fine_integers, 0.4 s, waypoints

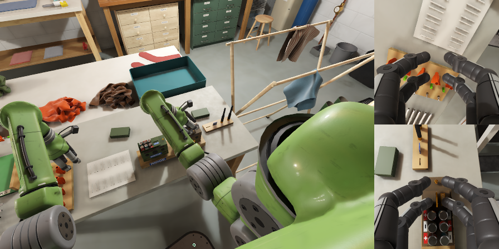R 492 -325 995, -13 -60 -79, -98 18 2, 14, tips 18 -15 147, 18 15 146, -18 15 147, -18 -14 147. L 587 163 1019, 0 0 -100, -98 -18 0, 19, tips 18 18 146, 18 -17 146, -18 -18 147, -18 17 147. Base. Camera 97 -41 1618, 52 -34 -78, -54 -84 0
49238,-32461,99512,16541,-19682,5420,1425,1848,-1526,14688,1842,1499,14649,-1842,1533,14690,-1842,-1429,14659,58654,16288,101909,24147,-20085,59,1887,1844,1761,14648,1842,-1726,14648,-1842,-1785,14667,-1842,1721,14671,0,0,0

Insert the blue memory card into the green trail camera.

48993,-34684,103512,16583,-19545,5479,1448,1848,-1434,14600,1842,1447,14584,-1842,1541,14654,-1842,-1525,14663,58613,16253,101996,24073,-20071,175,1942,1844,1770,14647,1842,-1684,14662,-1842,-1738,14669,-1842,1754,14681,-1,2,1
